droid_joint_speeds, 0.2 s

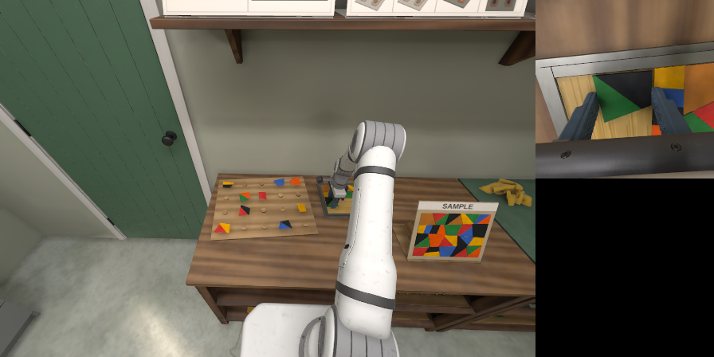R joints 13 55 89 1 33 -107, 652 -139 799, 4 0 -100, 100 4 5, 57. Torso joints 533. Base. Camera 6 153 1568, 72 2 -70, 3 -100 0

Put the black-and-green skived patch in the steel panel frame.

[0.00, 0.01, -0.01, -0.01, 0.01, 0.00, 0.35, 0.000, 0.000, 0.000, 0.00]
